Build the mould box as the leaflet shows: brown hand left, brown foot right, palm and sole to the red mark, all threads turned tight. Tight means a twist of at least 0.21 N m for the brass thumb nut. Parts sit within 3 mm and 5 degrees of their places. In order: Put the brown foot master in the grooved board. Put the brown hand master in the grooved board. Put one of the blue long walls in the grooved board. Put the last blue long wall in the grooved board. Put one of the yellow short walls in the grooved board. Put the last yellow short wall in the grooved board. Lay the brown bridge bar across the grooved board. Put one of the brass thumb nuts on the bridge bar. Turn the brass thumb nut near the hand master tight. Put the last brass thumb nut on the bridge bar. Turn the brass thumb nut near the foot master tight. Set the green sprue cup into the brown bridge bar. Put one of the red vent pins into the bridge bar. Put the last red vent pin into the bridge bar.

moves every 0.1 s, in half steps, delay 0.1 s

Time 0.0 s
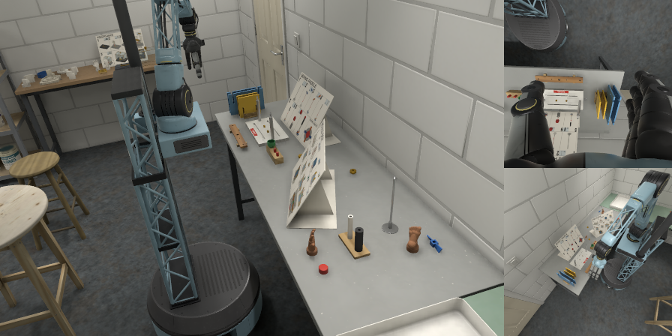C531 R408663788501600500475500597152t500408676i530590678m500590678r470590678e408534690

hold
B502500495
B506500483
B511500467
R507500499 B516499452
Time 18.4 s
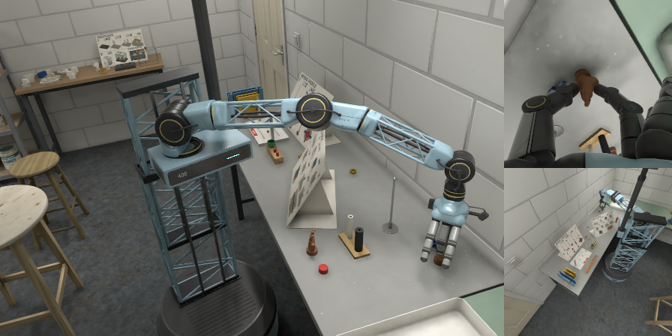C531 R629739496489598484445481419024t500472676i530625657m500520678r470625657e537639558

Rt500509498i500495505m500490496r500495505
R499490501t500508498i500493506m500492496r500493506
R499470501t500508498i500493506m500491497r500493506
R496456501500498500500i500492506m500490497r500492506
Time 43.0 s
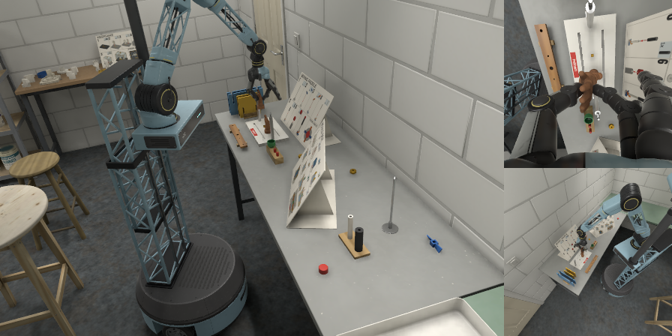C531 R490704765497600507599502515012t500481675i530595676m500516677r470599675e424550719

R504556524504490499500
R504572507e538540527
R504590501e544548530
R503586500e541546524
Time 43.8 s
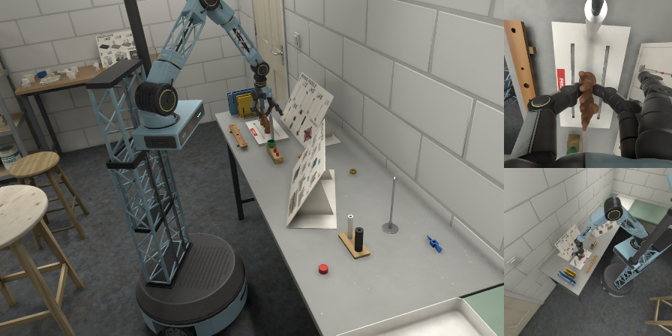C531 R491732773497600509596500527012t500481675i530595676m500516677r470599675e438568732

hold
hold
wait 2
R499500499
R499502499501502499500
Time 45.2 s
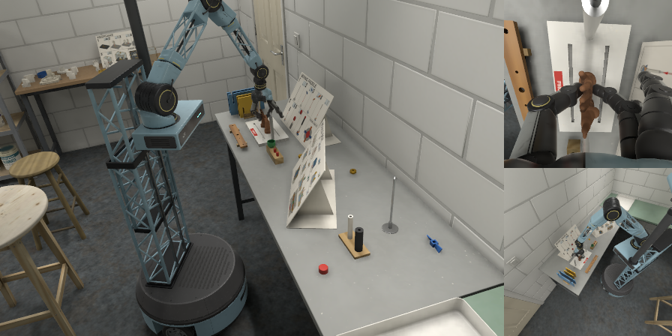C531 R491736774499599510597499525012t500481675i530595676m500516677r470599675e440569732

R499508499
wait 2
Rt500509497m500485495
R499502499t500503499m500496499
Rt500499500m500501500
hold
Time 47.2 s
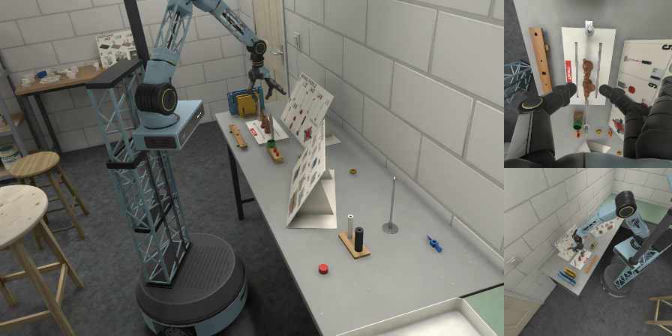C531 R491705774500600502597500524040t500467676i530625657m500531678r470623658e422556728

R501492499
hold
hold
hold
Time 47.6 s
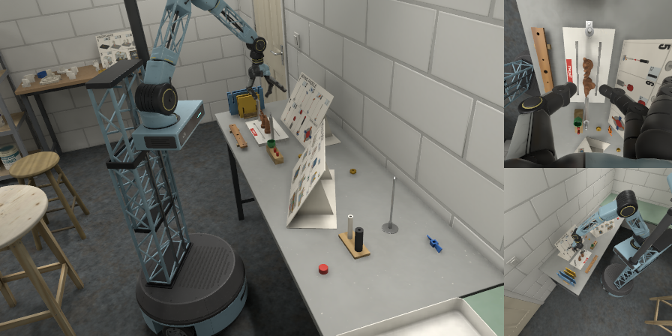C531 R491703774500600501597500524040t500467676i530625657m500531678r470625657e421554727

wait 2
Rt500497501i500498501m500503501r500498501
Rt500486505i500491508m500517505r500490508
Rt500460506i500482513m500532505r500479515
Rt500447500i500475516m500549500r500475516
Rt500454496i500478513m500544496r500475514
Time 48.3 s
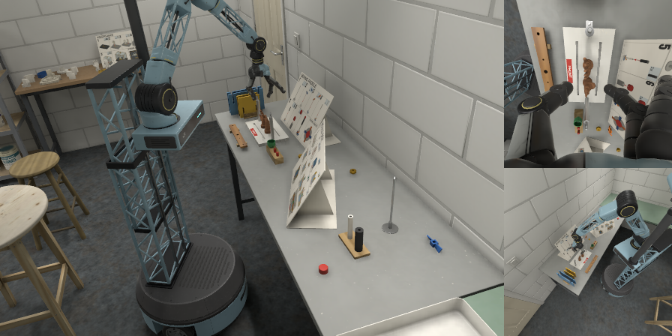C531 R491703774500600501597500524070t500454681i530617663m500547682r470615664e421554727

Rt500475495i500490505
Rt500487496
Rt500493497i500503498
Rt500495498i500502498
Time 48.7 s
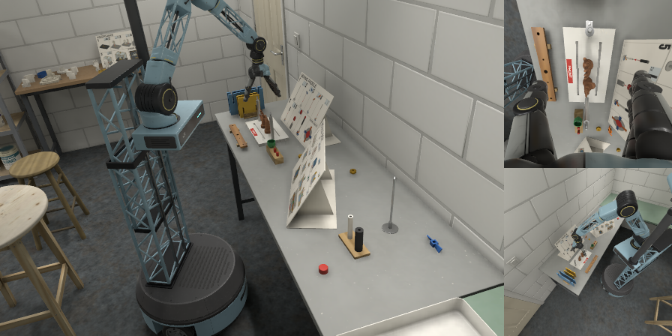C531 R491703774500600501597500524152t500411678i530590680m500590679r470592678e421554727

R499498504499502499500t500501499i500498498m500497500r500496500
R496498513499506499500t500507499i500495497m500493499r500493500
R491498520499510501500t500510500i500492497m500491500r500490500
R491498525499514501500t500510499i500494497m500490499r500490500
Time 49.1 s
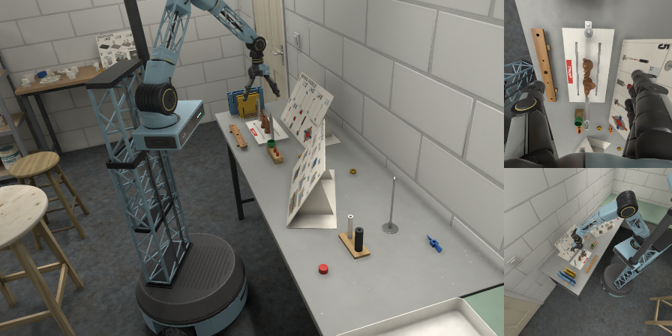C531 R490703775500600500598500522152t500411677i530584681m500586679r470587678e420555728

R490498530499518499500t500509500i500494499m500490500r500490500
R487498532499520499500t500508500i500493500m500490500r500490500e473514529
R485496539499522499500t500507500i500491500m500490500r500490500e473516532
R485496542497524500500t500507500i500489500m500489500r500489500
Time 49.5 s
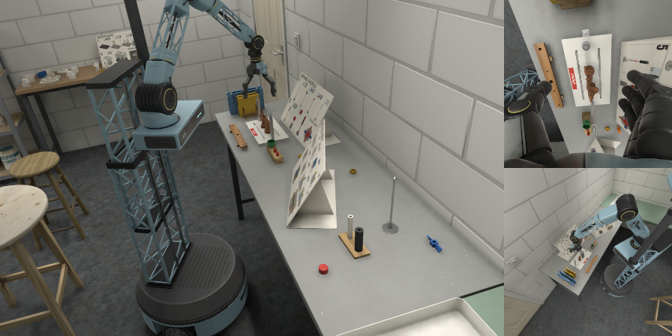C531 R488703781500600499600500509128t500422676i530576679m500573678r470573678e416557733

R484498544497526500500t500507500i500490500m500489500r500489500
R484496547497528497500t500507500i500490500m500489500r500489500
R483496548497526497500t500507500i500489500m500489500r500489500
R483498545499526499500t500508500i500489500m500489500r500489500
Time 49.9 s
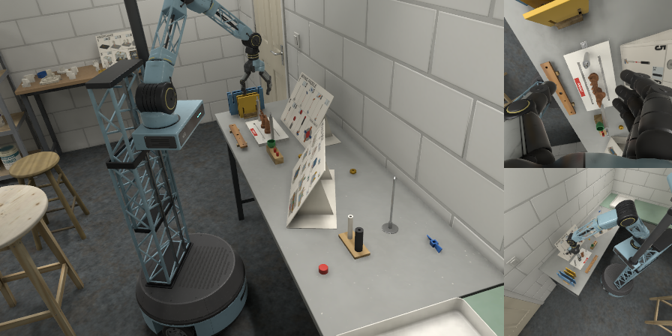C531 R485702791500600497599499489107t500430677i530563678m500560678r470560678e411561740

R484498547499526499500t500509500i500489500m500488500r500489500
R484498547497526497500t500510499i500489500m500488500r500488500
R481498546497528497500t500510499i500489500m500488500r500488500
R483500545499528499500t500510500i500489500m500488500r500488500
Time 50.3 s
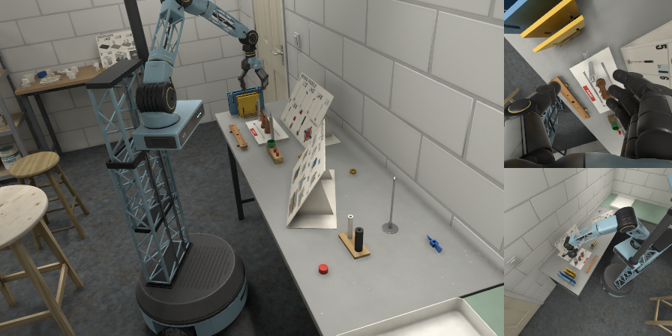C531 R481701801501600495595497469084t500439676i530550678m500546678r470547678e405566746

R484500547499526499500t500510500i500488500m500489500r500488500
R484500547497526497500t500510500i500488500m500488500r500488500
R483500548497526497500t500511500i500488500m500488500r500488500
R483500545499526499500t500512500i500488500m500488500r500489500e479534529
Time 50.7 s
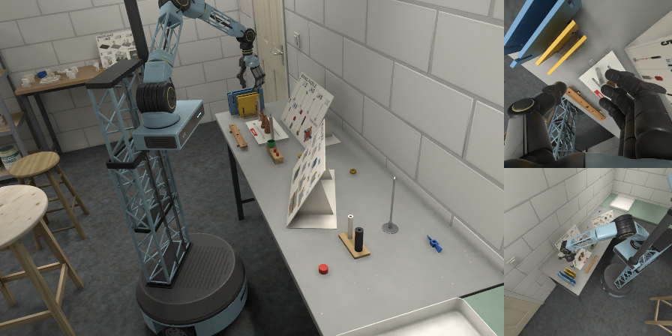C531 R478701812502600493586495450059t500450676i530536679m500533678r470532678e401572752

R483500545499526499500t500512500i500488500m500489500r500489500e477534528
R484502547499528496500t500512500i500489500m500494500r500494500
R484504547499528496500t500512500i500494500m500496500r500495500
R484502547499526496500t500512500i500496500
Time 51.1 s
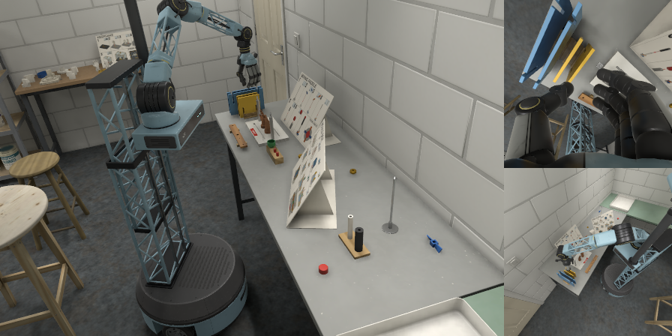C531 R474701822502600491574492433033t500463676i530522679m500520678r470520679e396580758

R484504547499526496500t500512500
R483504545499526499500t500502499i500497499m500498499r500498499
R483506545499526499500t500505498i500496499m500496499r500496499
R485508545499526496500t500503500i500499500m500499500r500500499
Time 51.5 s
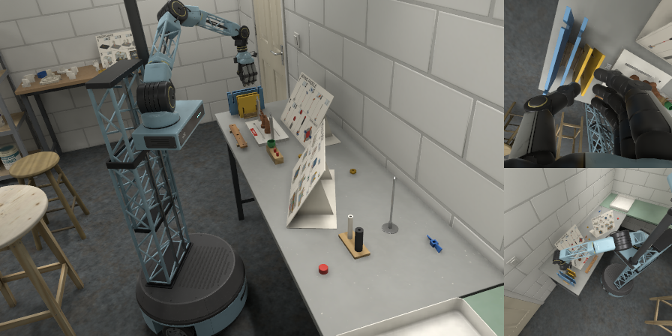C531 R470702832502599488559489420019t500475676i530518679m500518678r470518678e394588764

R484510544499526496500t500504500m500501500r500501500
R484510541499524496500t500503500
R488510537500522497500i500499499m500499499r500499500
R490512532500520497500t500505498i500497498m500496499r500497499
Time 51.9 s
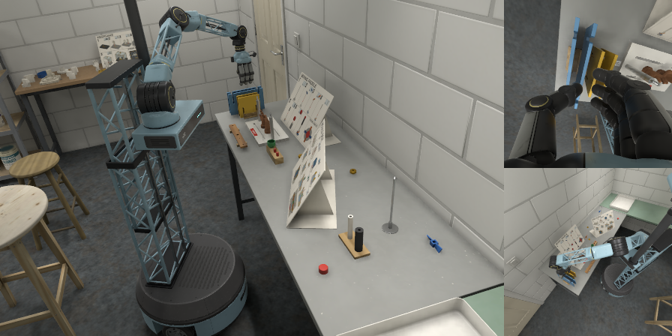C531 R467704842503599486542486410015t500478675i530517678m500517678r470517678e393597768

R490516527500516497500t500501500i500501500m500501500r500501500
R491516523500512497500t500501500i500501500m500501500r500501500
R494514514500510500500t500503499i500499500m500499500r500499500
R497512508500506500500t500504499
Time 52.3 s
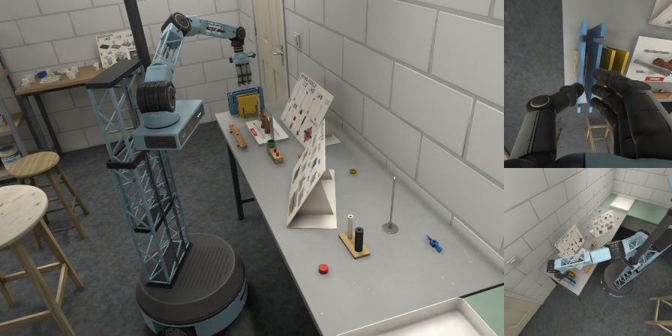C531 R464707848504599485529485406013t500481675i530516678m500516677r470516677e394604771

R499512504501504499500
R499508504t500498502i500503501m500502501r500502501
R499508501t500497502i500503501m500503501
R500510500
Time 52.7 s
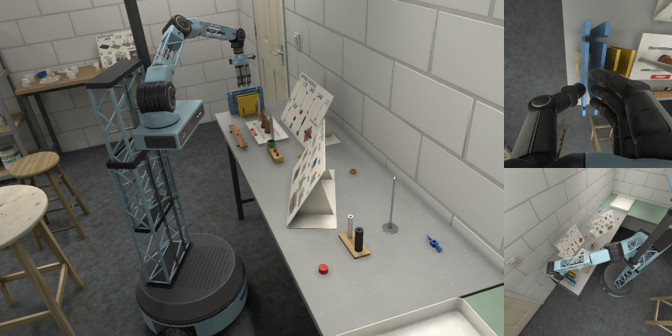C531 R464710850504599485526485405008t500483674i530515677m500515677r470515677e394607772

R500512500
R500510500
R499506499
R499502499
